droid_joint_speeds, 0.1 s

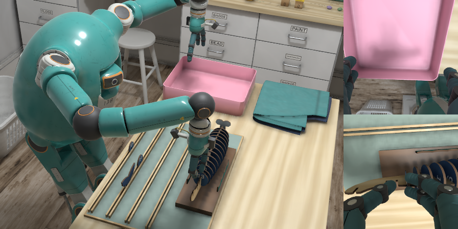R joints 92 68 -55 75 92 -101 -62, 573 -335 130, 0 5 -100, 0 100 5, 12, tips 0 -15 145, 12 14 146, -12 13 145. L joints 77 85 -27 124 -72 110 -28, 372 288 189, 1 0 -100, 0 -100 0, 126, tips 0 75 145, 12 -74 147, -12 -74 147. Torso joints 438. Base. Camera 830 -1384 1062, -25 78 -57, 94 33 4

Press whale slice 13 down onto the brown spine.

[-0.04, -0.02, 0.00, 0.01, -0.02, 0.04, 0.01, 0.90, 0.000, 0.000, 0.000, 0.000, 0.000, 0.000, 0.000, 0.000, 0.000, -0.01, 0.01, 0.01, 0.00, 0.00, -0.01, -0.01, 0.00, 0.000, 0.000, 0.000, 0.000, 0.000, 0.000, 0.000, 0.000, 0.000, 0.000, 0.000, 0.000, 0.00]
